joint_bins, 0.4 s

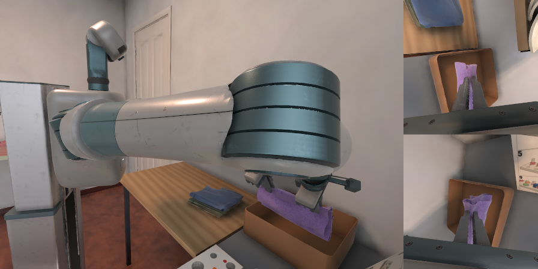R joints 108 54 -124 102 82 -28 -62, 738 -279 234, 56 37 -74, -68 -30 -67, 10. L joints 97 -13 -107 78 66 -96 28, 667 -127 234, 57 34 -75, 69 30 66, 8. Torso joints 681. Base. Camera 219 -741 564, 26 95 -19, 97 -25 4

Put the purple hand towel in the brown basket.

108 113 134 102 127 147 123 15 119 128 117 110 112 140 121 14 128 128 128 128
